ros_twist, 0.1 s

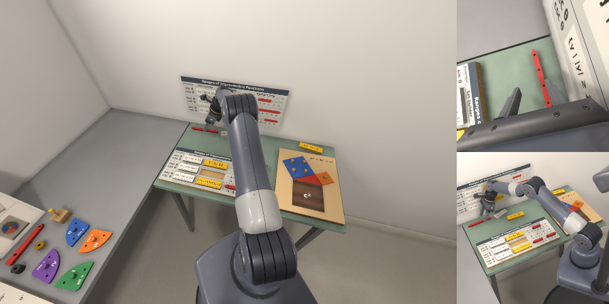R 741 -93 63, 27 36 -89, 79 -61 -1, 52. Base. Camera 13 120 719, 59 -28 -76, -42 -91 0

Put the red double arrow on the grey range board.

twist: {linear: {x: 0.003, y: 0.004, z: -0.013}, angular: {x: 0.00, y: 0.00, z: 0.00}}
gripper: {position: 0.052}
cmd_vel: {linear: {x: 0.000, y: 0.000}, angular: {z: 0.00}}
